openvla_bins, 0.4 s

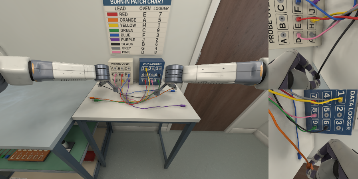R 251 -14 565, 68 46 57, -31 -53 79, 0, tips 15 36 124, 17 58 126, 7 44 64, -10 41 58, -22 41 52. L -233 -33 620, -66 44 61, -36 53 -77, 0, tips 15 -36 124, 16 -59 126, 7 -44 65, -10 -41 58, -21 -41 52. Base. Head 0 34. Camera 400, 0 -83 -56

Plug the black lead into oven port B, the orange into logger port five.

105 82 125 128 78 95 0 128 132 126 128 124 126 128 129 127 127 129 127 128 128 127 155 101 113 129 177 162 0 128 125 128 129 129 128 128 127 127 127 127 127 128 128 128 128 128 128 128 128
